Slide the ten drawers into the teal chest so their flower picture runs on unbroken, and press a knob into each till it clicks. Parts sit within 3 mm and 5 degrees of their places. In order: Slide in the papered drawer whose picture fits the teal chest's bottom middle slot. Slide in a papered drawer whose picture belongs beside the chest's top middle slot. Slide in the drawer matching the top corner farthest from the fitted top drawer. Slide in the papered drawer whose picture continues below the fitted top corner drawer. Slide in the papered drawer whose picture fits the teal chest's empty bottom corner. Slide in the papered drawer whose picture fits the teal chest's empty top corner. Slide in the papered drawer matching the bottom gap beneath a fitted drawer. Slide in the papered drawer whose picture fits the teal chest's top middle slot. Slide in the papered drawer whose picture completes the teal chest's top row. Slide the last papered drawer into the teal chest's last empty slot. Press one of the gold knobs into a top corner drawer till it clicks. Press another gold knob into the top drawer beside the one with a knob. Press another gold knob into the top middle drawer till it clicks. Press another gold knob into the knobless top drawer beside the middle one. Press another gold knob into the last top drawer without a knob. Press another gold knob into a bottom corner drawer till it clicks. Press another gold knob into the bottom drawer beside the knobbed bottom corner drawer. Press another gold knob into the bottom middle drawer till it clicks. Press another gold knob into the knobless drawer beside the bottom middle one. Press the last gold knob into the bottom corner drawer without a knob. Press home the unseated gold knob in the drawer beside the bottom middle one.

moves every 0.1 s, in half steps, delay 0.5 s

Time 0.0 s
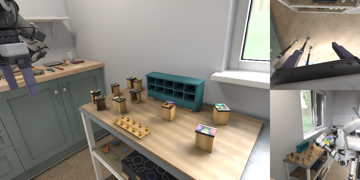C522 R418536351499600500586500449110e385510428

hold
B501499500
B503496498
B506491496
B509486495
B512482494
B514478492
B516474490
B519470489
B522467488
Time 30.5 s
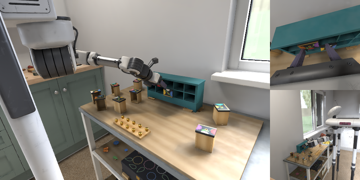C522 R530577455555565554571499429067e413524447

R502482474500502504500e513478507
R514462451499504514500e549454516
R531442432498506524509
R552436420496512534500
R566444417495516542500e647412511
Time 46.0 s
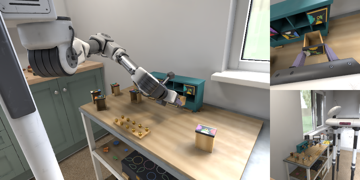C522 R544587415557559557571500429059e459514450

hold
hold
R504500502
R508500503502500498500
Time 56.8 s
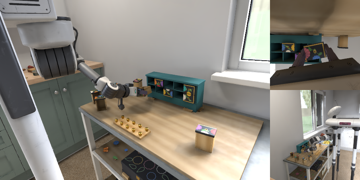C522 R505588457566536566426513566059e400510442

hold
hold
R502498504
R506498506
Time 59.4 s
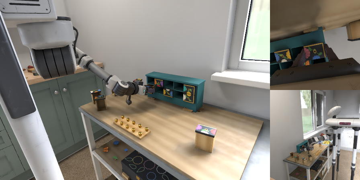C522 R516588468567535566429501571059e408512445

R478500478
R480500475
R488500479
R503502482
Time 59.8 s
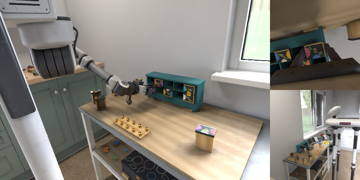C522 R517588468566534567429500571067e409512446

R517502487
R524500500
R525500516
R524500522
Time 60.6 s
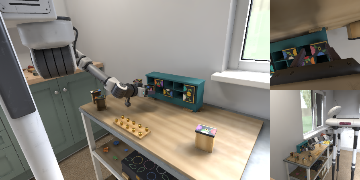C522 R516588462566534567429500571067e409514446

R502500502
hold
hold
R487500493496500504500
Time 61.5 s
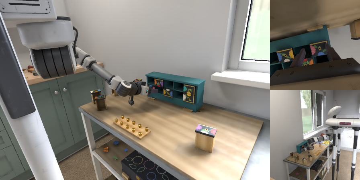C522 R519588466566536566429500570067e411512447

R406486473443464518500e438434442
R408486477449462516500e446452446
R402486477453458515500e442470444
R394484476457454517500e434490443
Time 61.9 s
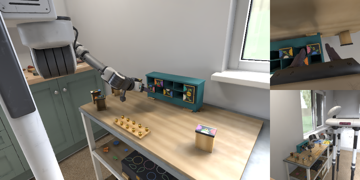C522 R502586460551561560420509559067e402495440

R378484475459454519500e417520434
R368484474463454519500e406548425
R368488476469460518500e416544422
R380494479477468516500
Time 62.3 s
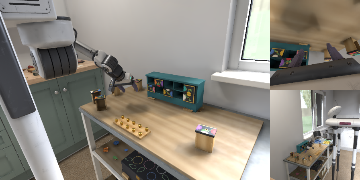C522 R482583455528586543406516529076e389484428

R415502486485476511500
R449510494493486509500
R478510498496494504500
R492504501
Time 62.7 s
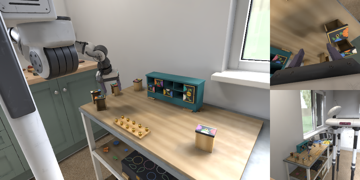C522 R459579450508596526400509498076e376488417

hold
hold
R502518498
R502534498500498500500
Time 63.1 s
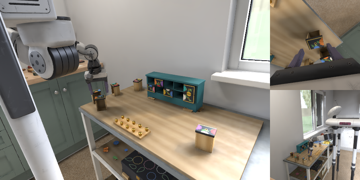C522 R444580447498598517401500483076e367490406

R502542500
R500538500
R500528500
R500516500
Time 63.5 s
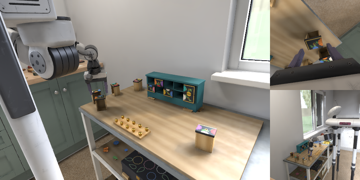C522 R443580448497598517402500483076e367490406

hold
hold
R500500500500500500468
hold
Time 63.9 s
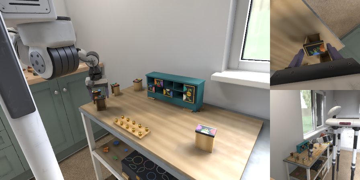C522 R443589447497599517402500482076e367495409

hold
hold
hold
hold
hold
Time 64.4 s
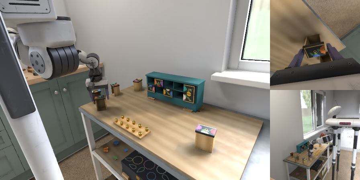C522 R443590447497599517402500482076e367497409

hold
Re506484504
Re515466507
R500502500e523456510
R500500500e523456508
R508490499500496500500e513484507
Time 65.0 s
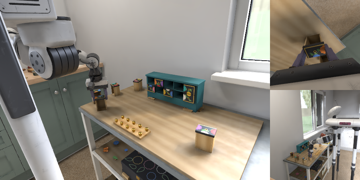C522 R443590447497599517402500482059e367497409

R520478501502488498500e500516506
R548466504502470494500e506540526
R577462510501450492500e530536556
R591470515503436490500e552526574
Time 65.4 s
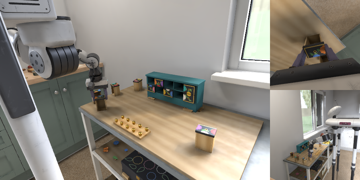C522 R443590447497599517402500482059e370491411

R591484515503430488500e562524576
R581492514505430484500e557524562
R573498515507430479500e544528547
R565502517510432473500e530536532
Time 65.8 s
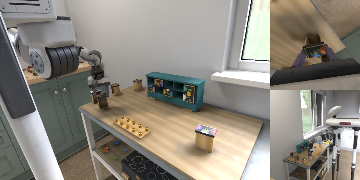C522 R448586447497598517404502471059e371492413

R561504518512434469500e520540523
R557504516515438463500
R553504514517442457500
R551502512518446451500
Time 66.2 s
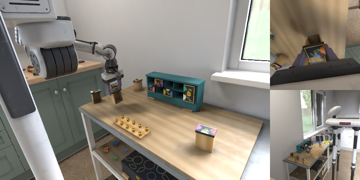C522 R469582451498598518434512426059e386499430

R547500513518450447500
R545500511518458441500
R543498509517464437500
R539494507517468435500
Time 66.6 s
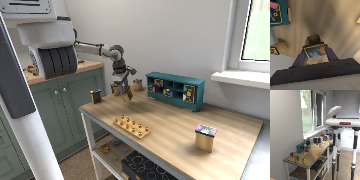C522 R480582454508596527474528407059e388506434

R536490505517474433500
R534486504517480431500e476638395
R532482502517484431500
R532478498515488433500
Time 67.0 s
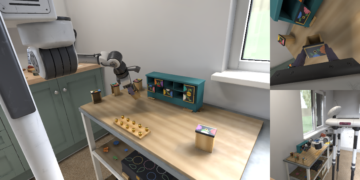C522 R492583457533581548527540412059e381531427

R532476498511492435500e514598393
R526480500506496449500e513554437
R514488501502500474500e506520475
R504496502501500492500e502504494
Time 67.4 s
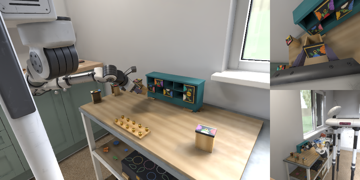C522 R499581458554556562557530423059e377553413

hold
hold
hold
R500500502
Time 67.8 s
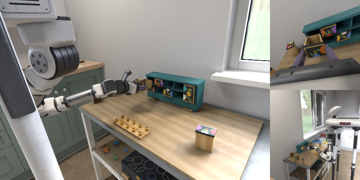C522 R506576458568521570571504429059e380575391

R504498504500500496500
R508498505500500494500
R511498507500502494500e507504510
R511498507500502494500e503498514
R509498507e505500512
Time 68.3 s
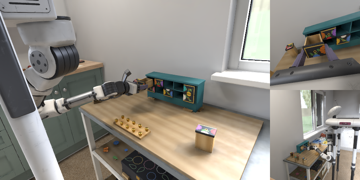C522 R506576458569520570571503429059e380575391

R509500507
R509500507
R507500508
R507500508
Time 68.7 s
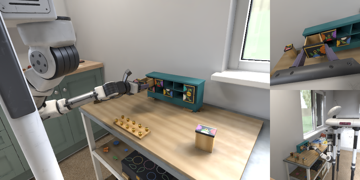C522 R508575459570517569570500429059e381576393

hold
hold
hold
R509498507
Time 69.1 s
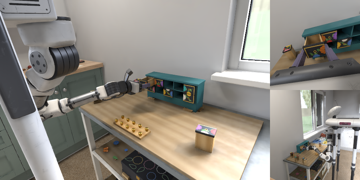C522 R510575461570517569570499429059e382576394

R517498517
R526498526500498500500
R528498528
R524498522
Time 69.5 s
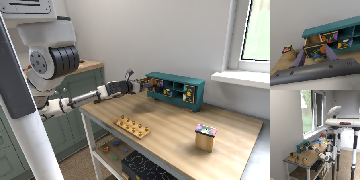C522 R510575462570517569570500429059e383576395

R515500515500500498510
R509500507500500498508
R502498504
hold
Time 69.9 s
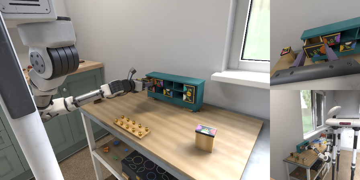C522 R515575466570518570571499429059e388578401

hold
hold
R498502498
R489502487
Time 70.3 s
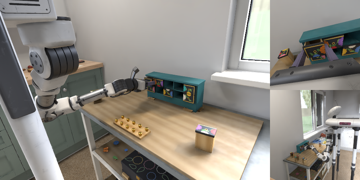C522 R517575469570517570571499429064e391579402

R480500477
R480498477
R490500479
R505502484
R517500487
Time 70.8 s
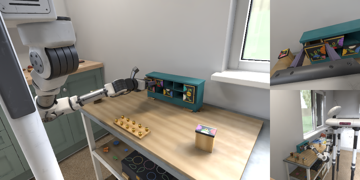C522 R517575468570517570571499429067e390579401

R522498500
R523500514
R522502520
R517500519
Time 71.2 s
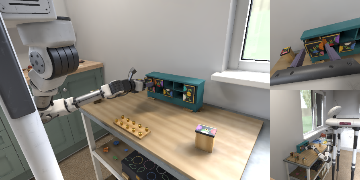C522 R514575464570517570571499429067e387579398

R511500511
R507500508
hold
hold
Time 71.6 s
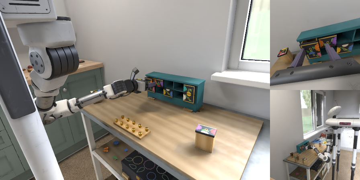C522 R518575464570517570571499429067e392581401

R486494499498500498500
R468488500492500495500
R449476512471498488500
R442464524449498482509e440418534
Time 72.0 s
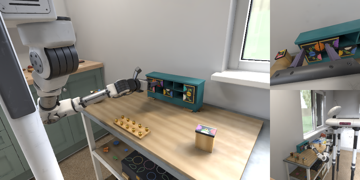C522 R520575466570517570571499429067e394581402

R450464536437498483500
R465470539431498485500
R479478540427494487500
R487482539425490491500
